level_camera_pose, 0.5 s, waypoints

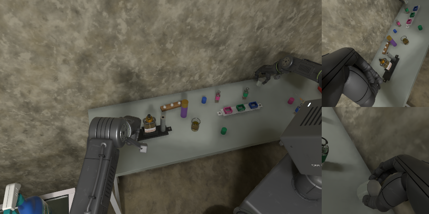R 530 957 960, 0 100 0, -63 0 77, 26, tips 14 19 104, 21 57 105, 5 58 105, -9 35 47, -18 35 43. L -78 646 401, 0 100 0, -27 0 -96, 0, tips 17 -37 67, 14 -40 105, 5 -37 63, -8 -34 56, -18 -33 50. Base. Camera 1902, 0 78 63, 100 0 0
R632739490500600500437500577026t500500500i500500500m500500500r500500500l500500500 L480662350500600500473500404000t500500500i500500500m500500500r500500500l500500500 B500500500

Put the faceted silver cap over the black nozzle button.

R586725474501600500431500573011t502520494i498489497m499490496 Li500500501m500500501l501500500
